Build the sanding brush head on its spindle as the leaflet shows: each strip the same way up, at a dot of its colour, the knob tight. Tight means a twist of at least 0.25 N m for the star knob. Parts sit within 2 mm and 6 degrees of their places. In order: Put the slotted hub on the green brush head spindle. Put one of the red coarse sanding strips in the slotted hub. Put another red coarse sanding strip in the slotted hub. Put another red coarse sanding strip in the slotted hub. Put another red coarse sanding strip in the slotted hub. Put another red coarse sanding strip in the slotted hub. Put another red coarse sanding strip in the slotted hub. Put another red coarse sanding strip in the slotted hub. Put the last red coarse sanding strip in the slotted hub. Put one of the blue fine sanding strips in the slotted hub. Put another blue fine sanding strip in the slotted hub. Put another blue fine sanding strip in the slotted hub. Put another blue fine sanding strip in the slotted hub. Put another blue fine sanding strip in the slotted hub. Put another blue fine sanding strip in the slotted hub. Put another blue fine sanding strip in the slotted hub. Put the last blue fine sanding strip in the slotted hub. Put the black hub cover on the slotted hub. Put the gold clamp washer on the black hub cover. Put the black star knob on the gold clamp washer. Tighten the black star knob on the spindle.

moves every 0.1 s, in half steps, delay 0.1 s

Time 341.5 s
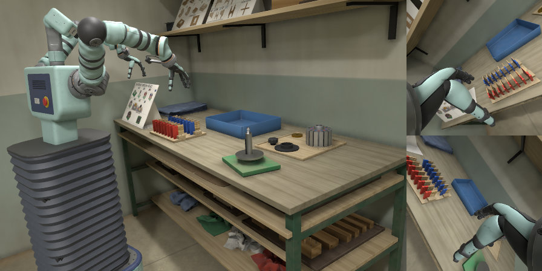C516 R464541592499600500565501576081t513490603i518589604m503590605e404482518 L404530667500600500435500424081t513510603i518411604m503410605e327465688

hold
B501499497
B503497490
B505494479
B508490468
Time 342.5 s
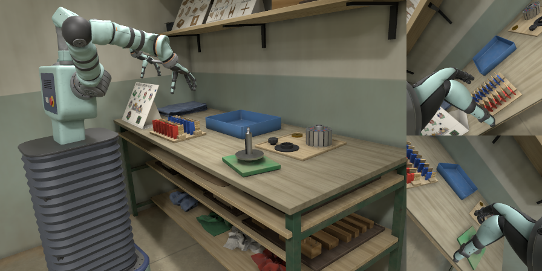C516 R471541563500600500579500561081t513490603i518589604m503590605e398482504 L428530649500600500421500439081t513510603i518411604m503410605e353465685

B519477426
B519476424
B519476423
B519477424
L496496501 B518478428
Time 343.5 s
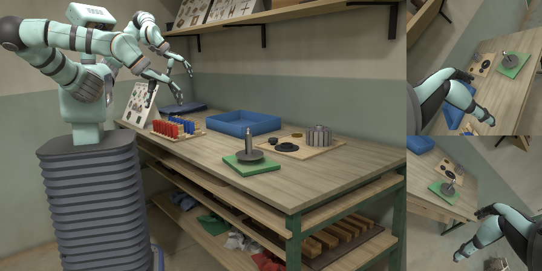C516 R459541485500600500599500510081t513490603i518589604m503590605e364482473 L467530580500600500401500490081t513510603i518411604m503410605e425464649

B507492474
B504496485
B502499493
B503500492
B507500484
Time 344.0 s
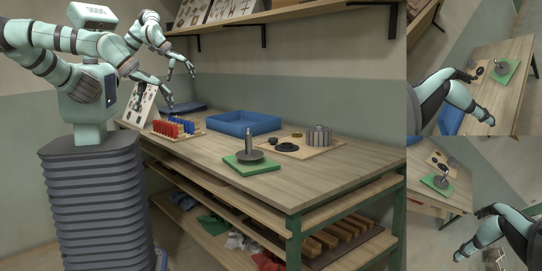C516 R454541478500600500600500504081t513490603i518589604m503590605e360482471 L469529573500600500400500496081t513510603i518411604m503410605e431464644

B512500472
B516499461
B520499451
B523499443
B526499436
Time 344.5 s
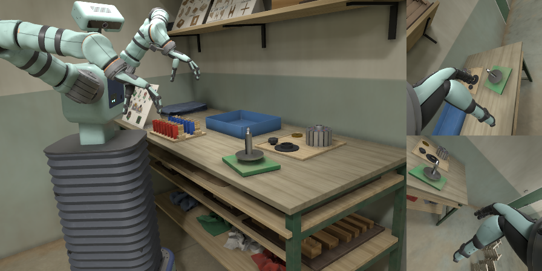C516 R447541466500600500599500490081t513490603i518589604m503590605e353482472 L474529558500600500400500510081t513510603i518411604m503410605e445465635

B528499431
B529498427
B530498424
B531498423
B531498424
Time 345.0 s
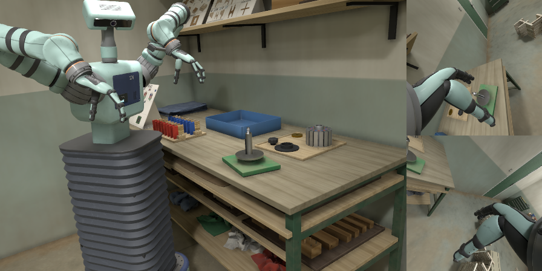C516 R426541448500600500593500463081t513490603i518589604m503590605e339482479 L479529529500600500407500537081t513510603i518411604m503410605e471465611

B530498426
B528499431
B526499436
B523499443
B520499451
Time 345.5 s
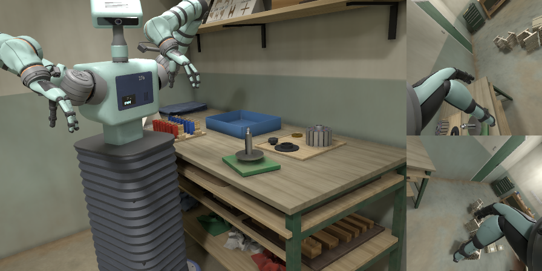C516 R403541436500600500580500439081t513490603i518589604m503590605e327482491 L475529500500600500420500560081t513510603i518411604m503410605e490464581

B516499460
B512500471
B508500482
B503500492
hold
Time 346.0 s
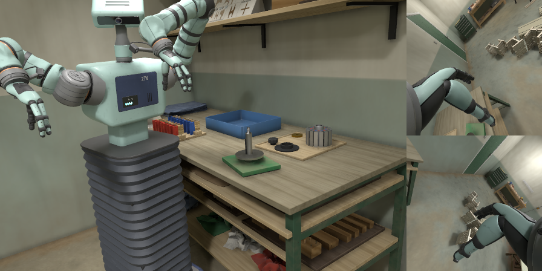C516 R392541433500600500572500430081t513490603i518589604m503590605e322482497 L471530488500600500428500570081t513510603i518411604m503410605e496464563

hold
hold
hold
hold
E505500
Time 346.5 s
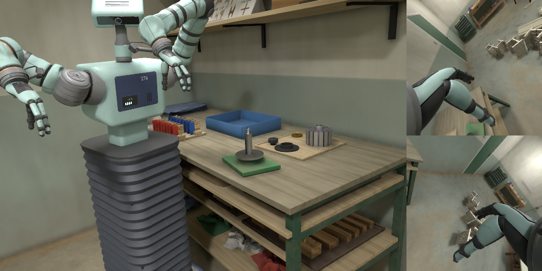C516 R392541433500600500572500430081t513490603i518589604m503590605e322482497 L471529488500600500428500569081t513510603i518411604m503410605e496465563

E522499
E548497
E579494
E607493
E631491
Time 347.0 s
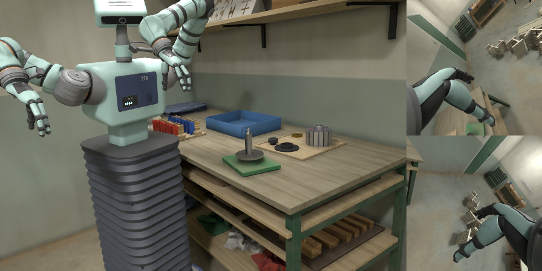C516 R392541433500600500572500430081t513490603i518589604m503590605e322482497 L471529488500600500428500569081t513510603i518411604m503410605e496465564

E648490
E657489
E659490
E651490
E636491
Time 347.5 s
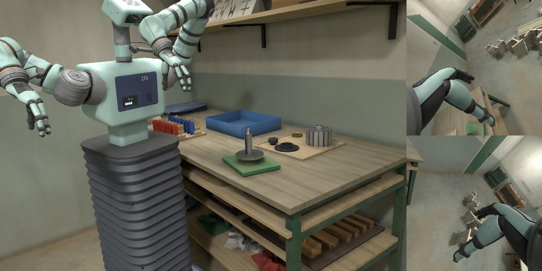C516 R392541433500600500572500430081t513490603i518589604m503590605e322482497 L471529488500600500428500569081t513510603i518411604m503410605e496465564

E613492
E584494
E551497
hold
hold
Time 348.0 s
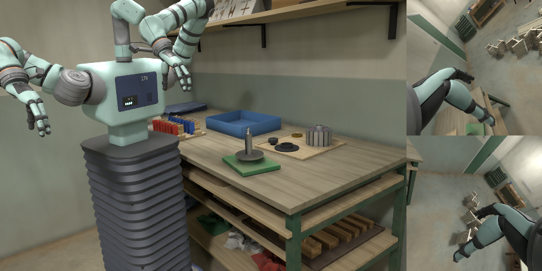C516 R392541433500600500572500430081t513490603i518589604m503590605e322482497 L471529488500600500428500569081t513510603i518411604m503410605e496465563

hold
hold
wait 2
L508500510t500499500i500501500m500502500
L519504518t500493501i500507501m500507500
L537510531t500489501i500512501m500512500
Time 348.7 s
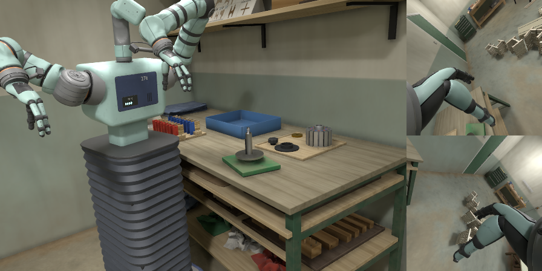C516 R392541433500600500572500430081t513490603i518589604m503590605e322482497 L472530489500600500428500569081t513510604i518412605m503411605e498465565

L554518542502500502500t500492501i500507501m500512500
L568522551504498503500t500494500i500505500m500505500
L579524558506498503500t500499500i500501500m500499500
L583526561505498505500t500490500i500507500m500502500
L581526559507498507500t500498500i500501500m500502500
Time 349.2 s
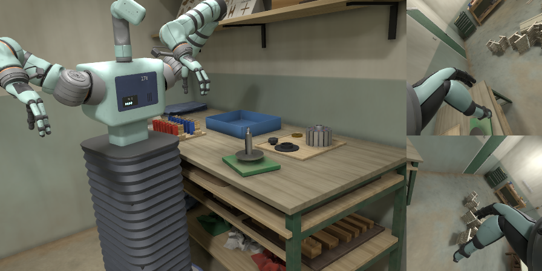C516 R392541433500600500572500430081t513490603i518589604m503590605e322482497 L489536502497600502428497569065t513499605i518422606m503422605e514470580

L579524558509500508500t500493500i500504500m500503500
L581524561509500508500t500502500i500499500
L583524561509498508500
L581524559509498508500
L581524559509498508500
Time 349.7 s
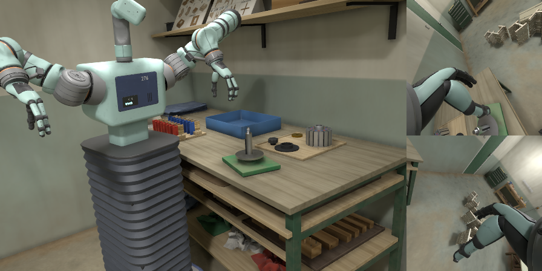C516 R392541433500600500572500430081t513490603i518589604m503590605e322482497 L510543516490599509428487568058t513495605i518425606m503424605e524478597

L583524561507498507500
L583526561507500505500
L581526559505500505500
L579526558504498503500
L579526558504498501500
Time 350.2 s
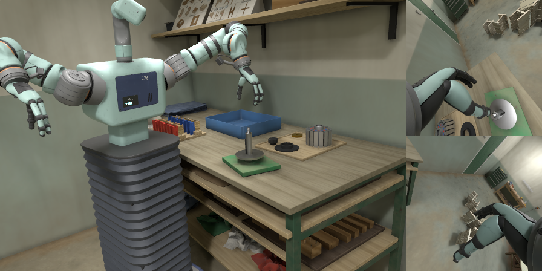C516 R392541433500600500572500430081t513490603i518589604m503590605e322482497 L532551533483597515429477566059t513497605i518425606m504424605e529489616

L579526558
L579526560
L577528560496498497500
L577528558495498495500
L577530558495498493500
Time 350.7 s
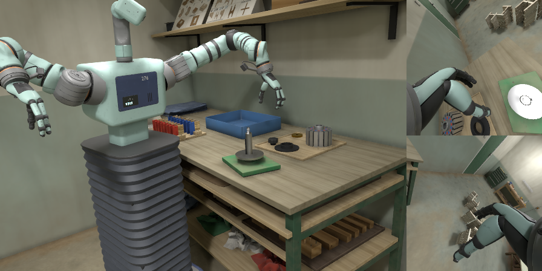C516 R392541433500600500572500430081t513490603i518589604m503590605e322482497 L555559550482597515428477565059t513497605i518425606m503424605e528497630

L577530558495498491500
L577530560493500491500
L575530560493500491500e495512517
L575532558493498491500e498510510
L577530558492498490500e501514506
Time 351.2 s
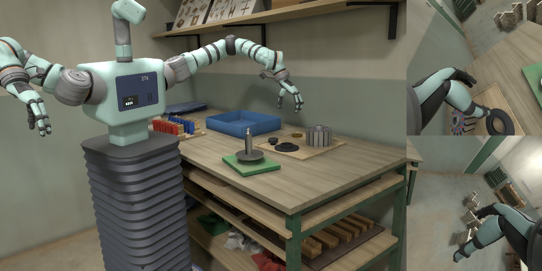C516 R392541433500600500572500430081t513490603i518589604m503590605e322482497 L577568566489599510426485566059t513497605i518425606m503424605e526502637

L577530560492498490500e504514501
L577530560493498491500
L577530558493500491500
L577530558495500491500
L574528555495498493500
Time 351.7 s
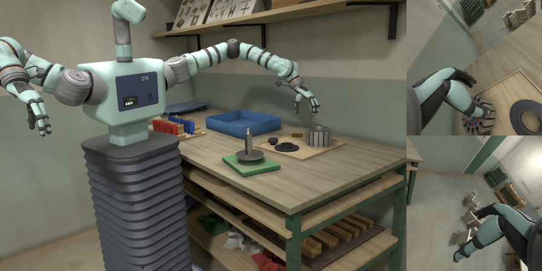C516 R392541433500600500572500430081t513490603i518589604m503590605e322482497 L599578582496600503425495566059t513497605i518425606m504425605e528507637

L568526551
L558524541498500498500
L542524530
L522522516e507544485
L507520505
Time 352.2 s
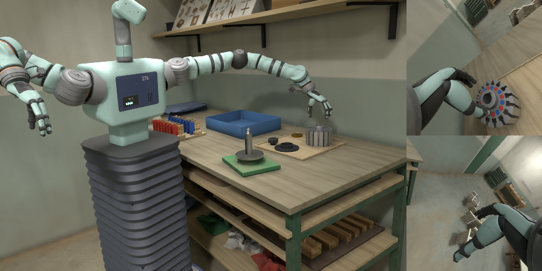C516 R392541433500600500572500430081t513490603i518589604m503590605e322482497 L616586595499600500424499565059t513497605i518425606m504425605e533519629

L500512502
hold
hold
hold
hold
L496494499
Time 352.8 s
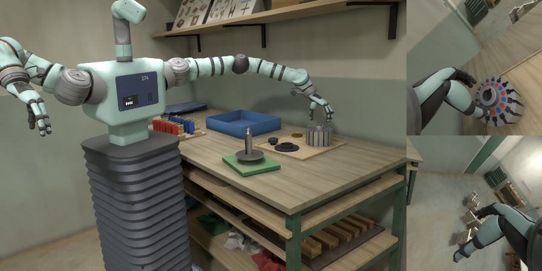C516 R392541433500600500572500430081t513490603i518589604m503590605e322482497 L618589596499600500424499565059t513497605i518425606m503425605e534524628

L496492499
hold
hold
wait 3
L496504499
L494514497
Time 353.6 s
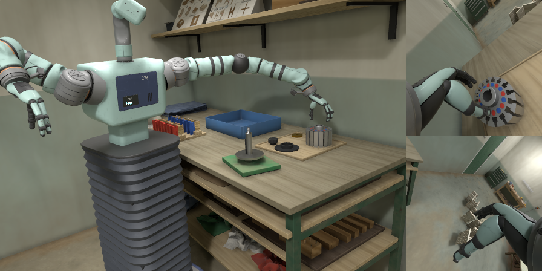C516 R392541433500600500572500430081t513490603i518589604m503590605e322482497 L618589596499600500424500565059t513497605i518425606m503425605e534523629

L494524497
L496530497e500530498
L496526497e500532500
L498520502
L498508502
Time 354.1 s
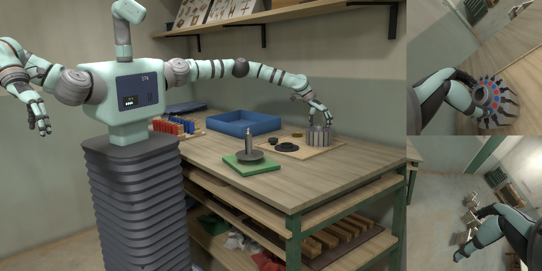C516 R392541433500600500572500430081t513490603i518589604m503590605e322482497 L617596595499600500424499565059t513497605i518425606m503425605e534529628

hold
hold
Lt500498500i500501500m500503500
Lt500496500i500504500m500505500
Lm500505500
Lt500496500i500504500m500505500
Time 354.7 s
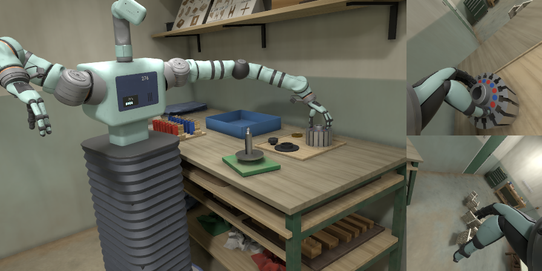C516 R392541433500600500572500430081t513490603i518589604m503590605e322482497 L617597595499600500424499565056t513495605i518426606m504427605e534530628

Lt500496500i500504500m500505500
Lt500496500i500504500m500505500
Lt500496500i500504500m500505500
Lt500496500i500505500m500505500
Lt500496500i500505500m500505500
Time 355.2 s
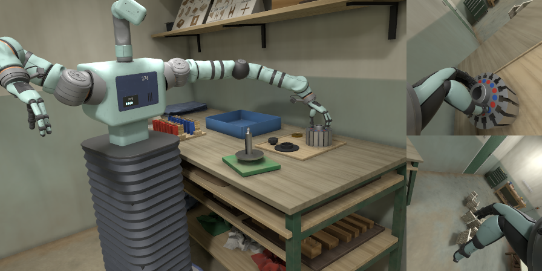C516 R392541433500600500572500430081t513490603i518589604m503590605e322482497 L617597595499600500424499565044t513490605i518432606m504434605e534530628

Lt500496500i500505500m500505500
Lt500500499i500501500m500501500
Lt500489499i500507499m500503499
Lt501477495i500514497m500507498
Lt502469492i499520495m500510497
hold
Lt503470491i499521494m500512496
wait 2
L498494500
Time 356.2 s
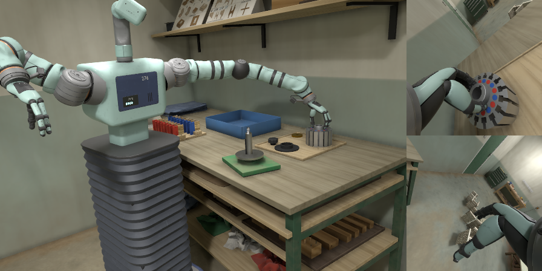C516 R392541433500600500572500430081t513490603i518589604m503590605e322482497 L617597595499600500424499565035t512486605i518437605m503439605e534530628

L498492500
L498488500
L498482500
L498478502
L498474500
L496472499
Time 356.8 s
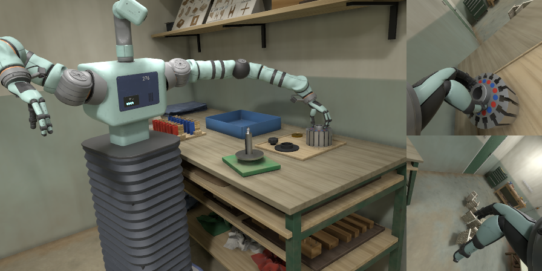C516 R393541433499600500572501430081t513490603i518589604m503590605e322482497 L617597595499600500424499565035t513486605i518437605m503439605e534529629

hold
hold
L494472499
hold
hold
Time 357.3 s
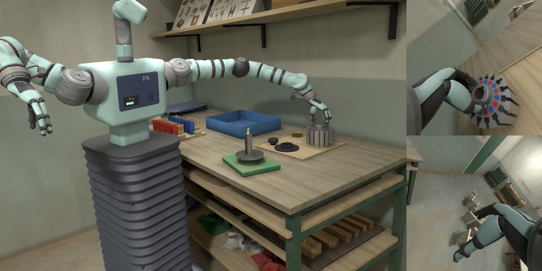C516 R393540433500600500572500430081t513490603i518589604m503590605e322482497 L617593595500600500424500565027t513481604i518441605m503442605e534527630

L494506501t502483493i500512496m501509498
L498512502500500500500t501491497i500508498
L500506500t500499501i500502501m500500502
Lt499517506i500487504m500484504
Lt499530506i500477504m500477504
